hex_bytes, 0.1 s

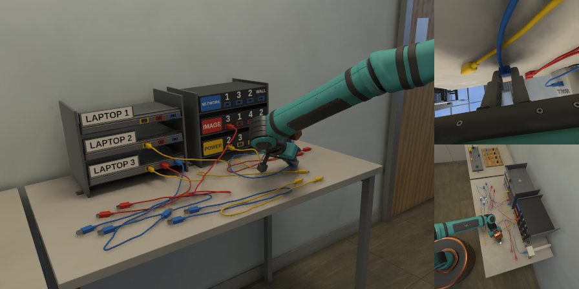R 237 444 1193, 50 64 58, -75 0 66, 16. Camera 471, -1 30 96, 100 5 0

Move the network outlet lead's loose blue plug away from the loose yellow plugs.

7D47FE7E2800800800FFF
